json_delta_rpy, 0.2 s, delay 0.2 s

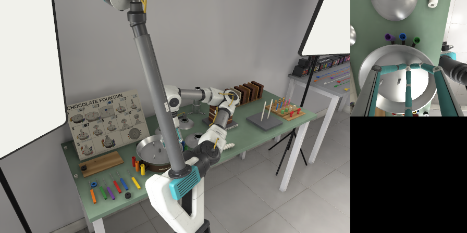R 362 -238 85, 0 0 -100, -74 67 -1, 11, tips 0 -13 199, 10 5 199, -10 5 199. Base. Camera -339 506 907, 57 -63 -52, -74 -68 1

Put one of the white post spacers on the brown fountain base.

{"arm": {"grip": 0.08, "thumb": {"thumb_x": 0.0, "thumb_y": -3.2, "thumb_z": 1.1}, "index": {"index_x": 3.1, "index_y": 2.2, "index_z": 1.2}, "middle": {"middle_x": -3.5, "middle_y": 3.1, "middle_z": 1.3}}}
